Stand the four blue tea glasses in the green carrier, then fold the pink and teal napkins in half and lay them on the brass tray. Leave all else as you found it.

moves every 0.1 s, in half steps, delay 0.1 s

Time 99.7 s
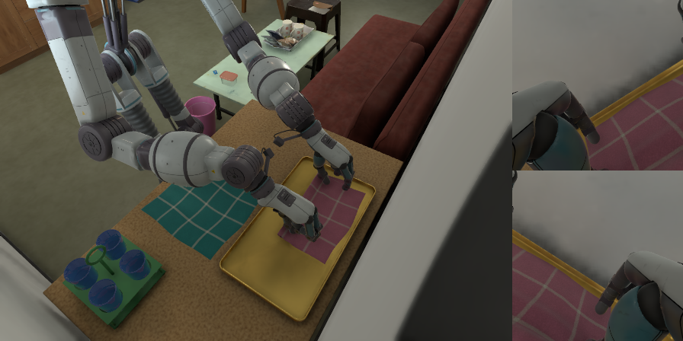C550 R527693358521597485580474445021t521529653i522588655m509554593e389663420 L555694400521597485421526555022t522471653i522411655m509446593e485653531

R502488498t500483501i499509500 L502488502t500519500i499491500
R502482498502502502500t500480500i499511500 L502484502502500502500t500520500i499489500
R502482498503502506500t500484500i499511500 L502484500505500503500t500516499i500489500
R504488499505500507500t500492500i500511500 L501488496505500505500t500507500i500489500
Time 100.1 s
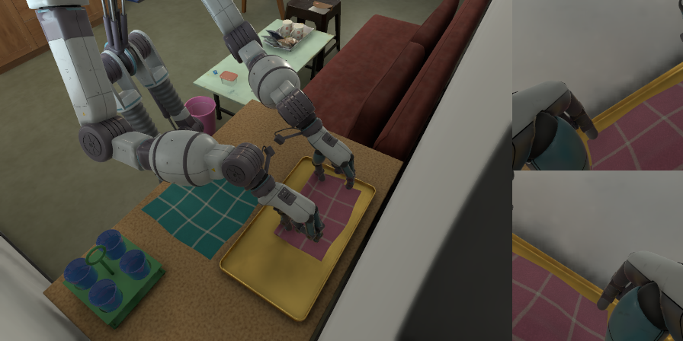C550 R527691357521597486579475445041t521514654i522597655m509554593e389663420 L556693400520597486420525555044t521488653i521403655m509446593e485653531

R504500497505500507500t500495500i500511500 L502498498505500507500t500504500i500489500
R503504495505500507500t500495500i500511500 L504502497503500508500t500504501i500489500
R504502497505500507500t500492500i500511500 L506502497505500505500t500507500i500489500
R504500497503500506500t500493500i500509500 L504502497505500507500t500509500i500489500
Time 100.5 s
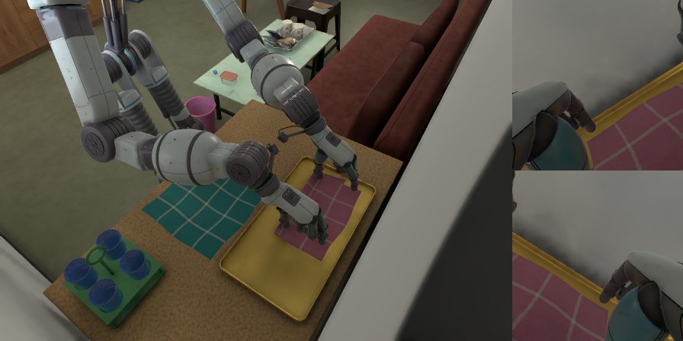C550 R528690357515598490581482444061t521502654i521613655m509554593e393662418 L556691399515598489419519556062t521499653i521387655m509446593e487651529

R504502497503500508500 L504500497505500507500t500510500
R504502497505500507500 L504500497503500508500i500494499
R506500497505500507500 L504502497503500508500
R504502497505500507500 L504502497505500507500
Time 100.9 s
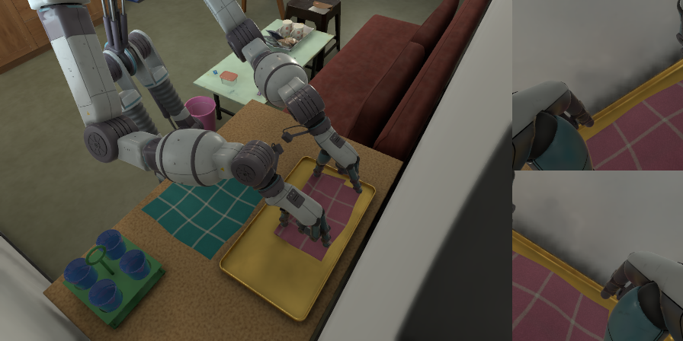C550 R528690357510599493581488443070t521497654i521620655m509554593e396660416 L557691399510599493419513557078t521510653i521376655m509446593e488649526

R504502497505500507500 L504500497505500505500
R504500497505500505500 L506500497505500505500
R504502497503500508500 L504504497505500507500
R504504497503500508500 L504502497505500507500e519482491
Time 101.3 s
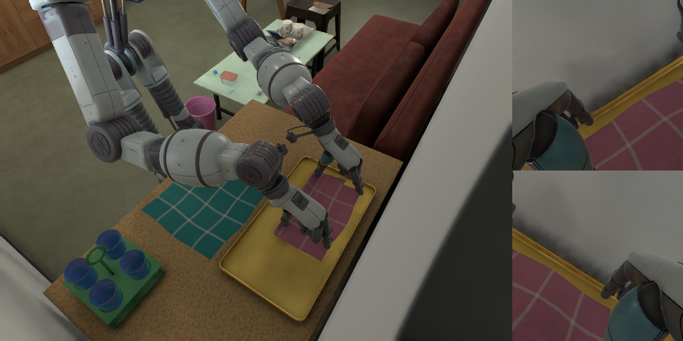C550 R529691356506600496582493443070t521497654i521620655m509554593e399658414 L557692399507600496418508557079t521510653i521375654m509446593e490646523

R503502495505500507500 L504500497505500507500e526478496
R503500495505500507500 L504500497503500508500e526478496
R504502497505500505500 L504502497503500508500e519480495
R502508500503500504500 L502508500
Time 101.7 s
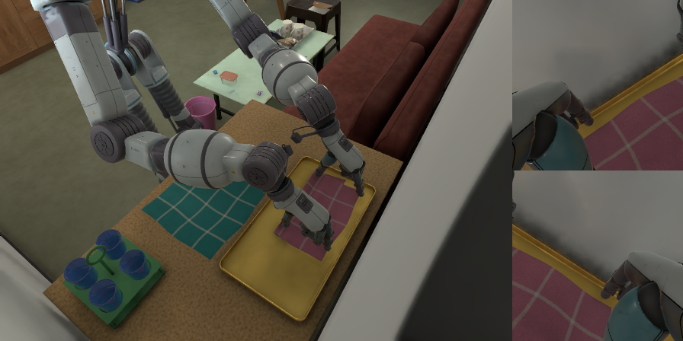C550 R529691356500600500582500443070t521497654i521620655m509554593e403656412 L558692398501600500418501557079t521510653i521375654m509446593e494642521

R500512500 L502512500
R500514498 L500514500
R500516498 L500516500
R500514500 L500514500
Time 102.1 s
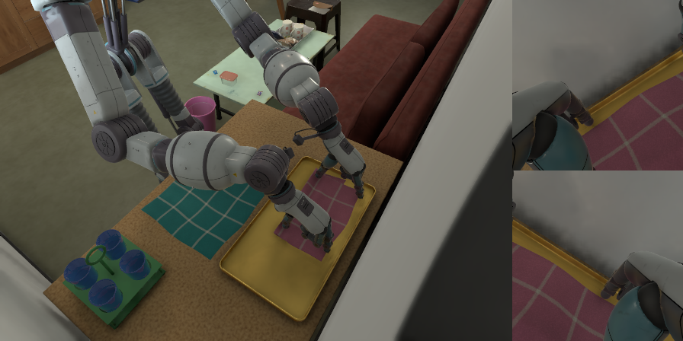C550 R529694355499600501582501443070t521497654i521620655m509554593e404656412 L558694398500600501418499557079t521510653i521375654m509446593e495641521

R500512502 L500512500
R500508500 L500508500
hold
Rt500506501i500494501m500500498
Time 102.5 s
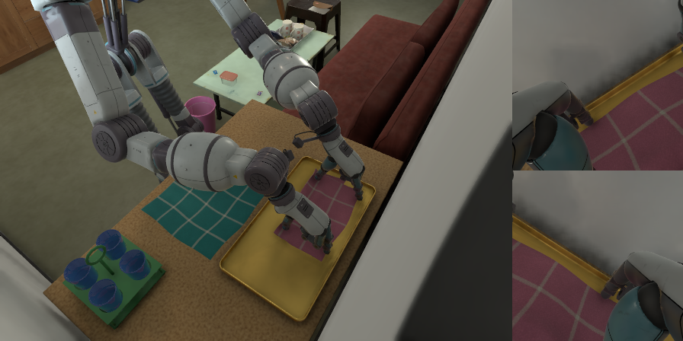C550 R530695356499600501582501443070t521497654i521620655m509554593e404656413 L558696398500600501418499557079t521510653i521375654m509446593e494641520

R500504500t501511502i501489502m500499496
Rt501512501i501488502 L500502500
Rm500500496
Rm500500496
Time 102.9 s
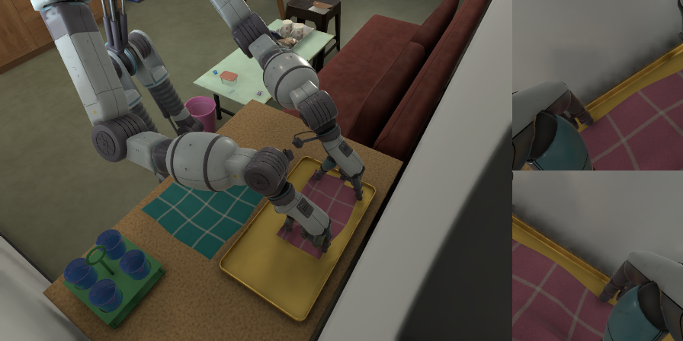C550 R530695356500600500582501443056t522506655i522611656m509554589e404656413 L558696398500600501418499557079t521510653i521375654m509446593e494641520

Rt499500500i500498500m500500496
Rt499497499i500501499m500500496
Rt500495499i500503499m500500496
Rt500495499i500503499m500501497 L502504498
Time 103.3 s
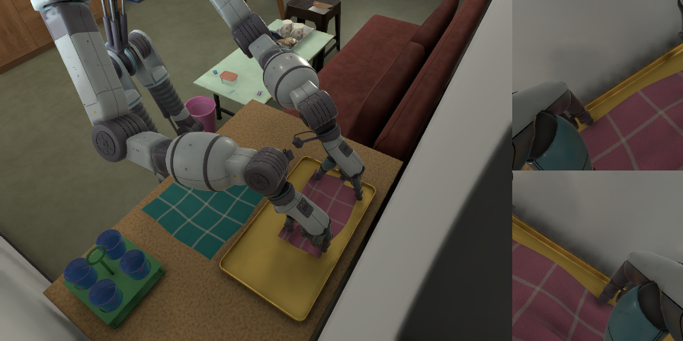C550 R530695356500600500582500443054t521508655i521611656m509554585e404656413 L558697398499600501418499557079t521510653i521375654m509446593e494641520

Ri500502499m500501500
Rm500500503 L500506500t500499500
R500506500500500500500m500500504
Rm500500504
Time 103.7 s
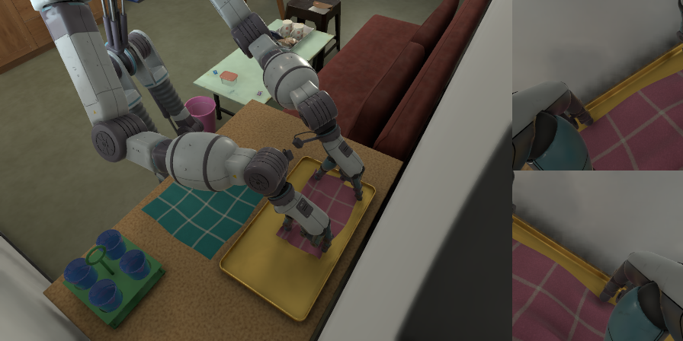C550 R529695356500600500582500443060t521503654i521613655m509555583e404656413 L558697398499600501418499557080t521510653i521375654m509446593e494641520

Rm500500504 Li501500500
hold
Rm500500503
Ri500501500 Lt501498501
Rt500501500i500499500m500500502 Lt501496501i500504501
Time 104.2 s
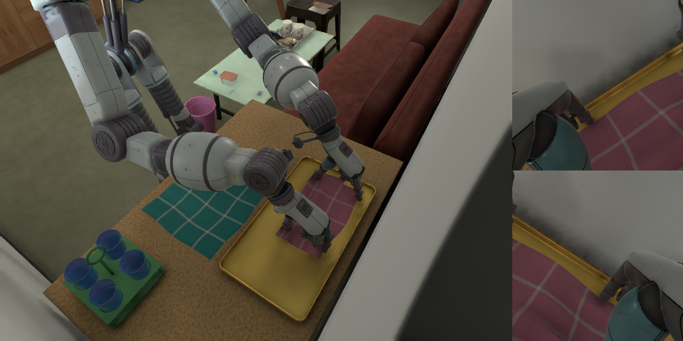C550 R529695356500600500582500443060t521503654i521613655m509554589e404656413 L558697398499600501418499557080t521510653i522374654m509446593e494641520

Rt500509501i500492501m499500500 Lt501493501i500508501
Rt501519500i501481501m500500497 Lt500490500i500511501
Rt501530498i502471499m500500496 L502506500500500500500t500488500i500512500
R500508498t502526497i503474498m501500496 L502508500t500489500i500511500
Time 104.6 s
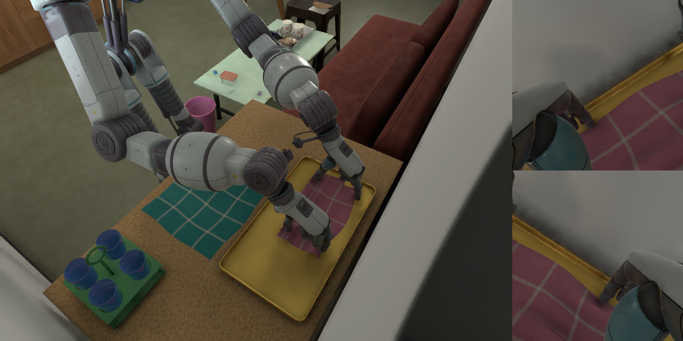C550 R530695356500600500582500443051t521509654i521608656m508554590e404656413 L558697398499600501418499557071t522505653i522381655m509446593e494641520

Rt501526494i503473494m500500496 Lt500489500i500513500
Rt501516497i502483496m500500496 Lt500489500i500507500
Rt500505500i500494499m500500496 L500508500t500494500i500507500
Rt499497502i499503502m500500496 Lt500495500i500506500
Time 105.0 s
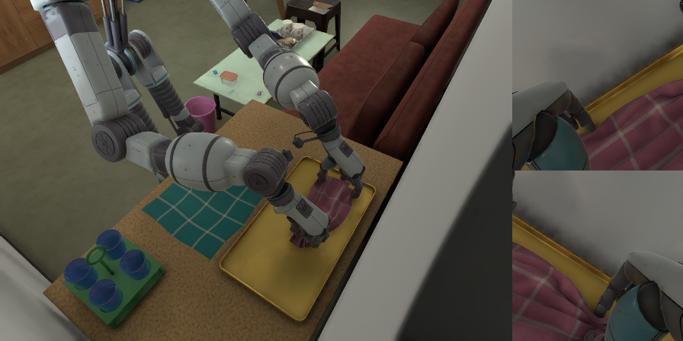C550 R529696356500600500582500443003t523541650i524575651m509554584e403657413 L558696398499600500418499557055t521494653i521391654m509446593e494641520

R502504500t499491503i498509503m500500496 L500506500t500498500i500504500
Rt499491503i499509503m500500501 Lt501486500i502515500m500500498
R500508500t499494502i499506502m500500505 Lt502475498i503525498m500501496
Rm500500508 Lt502474498i503526498
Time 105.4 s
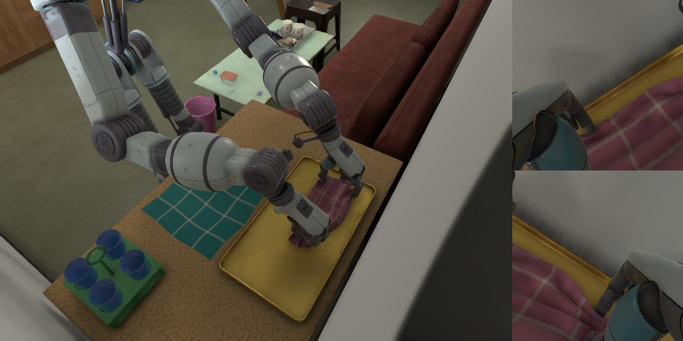C550 R530695356500600500582500443010t522537652i523579653m509554580e404656413 L558696398499600501418499557048t521489653i521395654m509446592e494641520

Rt500499501m500500507 L500508500m500500496
R500508498 Lt500492499i500506500m500500496
Rt500499500m500500504 L502506500t499499501i499500501m500500496
Lt499502501i499498501m500500496
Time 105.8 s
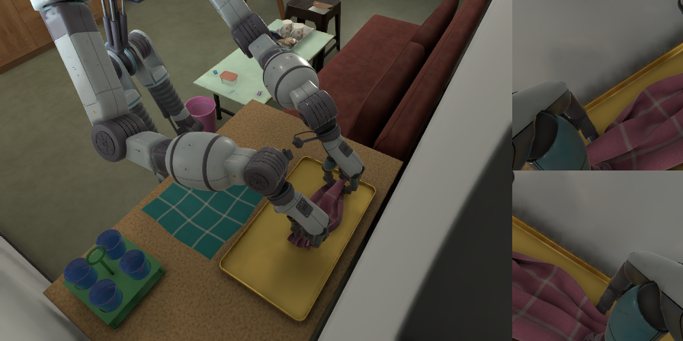C550 R530695356500600500582500443011t522536653i523581654m509554588e404656413 L558696398499600501418499557011t523465651i524420652m509446588e494641520

L502508500502500502500m500500496
R500506500i500501500 Li499498501m500499497
L502508500t499502501i499497501m500499499
Lt499502501m500499502
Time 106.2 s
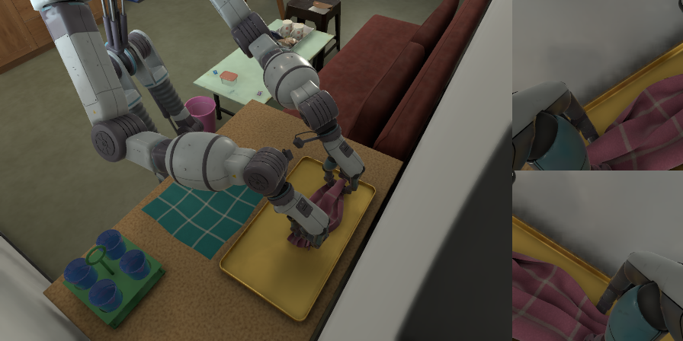C550 R529695356500600500582500443012t522535653i523581654m509554591e403656413 L558696398498600501418498557012t522465652i524421653m509446582e494641519

R500508498 Lm500500504
Lm500500505
L500506500i499497501m500500505
hold
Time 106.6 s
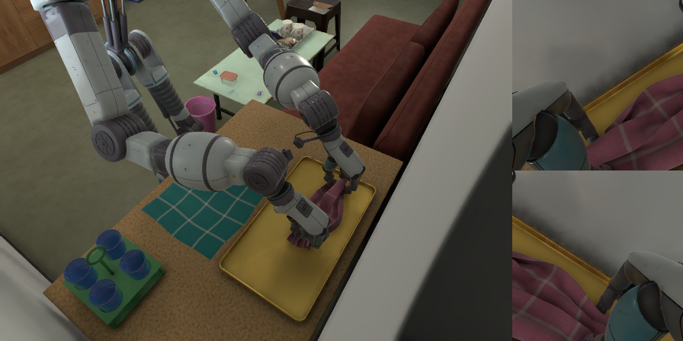C550 R529695356500600500582500443012t522535653i523582654m509554591e403656413 L558696398498600501418498557013t521466653i523420653m509446586e494641519

L502508500m500500503
hold
Lm500500502
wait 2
Rt499499501i499502501 Lt500502500i499496501
R500506500t499490501i498510501m500500501 Lt500509501i499489502m500500501
Rt499479501i498521501 L500506500t500517501i498479502m500500502
